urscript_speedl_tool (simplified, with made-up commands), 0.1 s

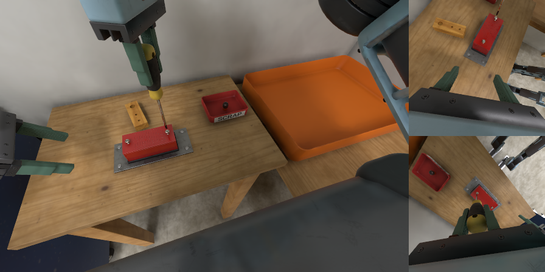R -95 170 264, 2 100 -2, -25 -2 -97, 31. L -291 292 174, 48 82 31, 54 0 -84, 80. Base. Camera 400, 0 81 59, 100 0 0

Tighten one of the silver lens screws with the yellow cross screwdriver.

right: speedl(in_tool([0.000, 0.000, 0.000, 0.00, 0.00, 0.00]), a=5)
right: rq_move(255)
left: speedl(in_tool([0.000, 0.000, 0.000, 0.00, 0.00, 0.00]), a=5)
left: rq_move(70)
set_base([0.000, 0.000, 0.00])
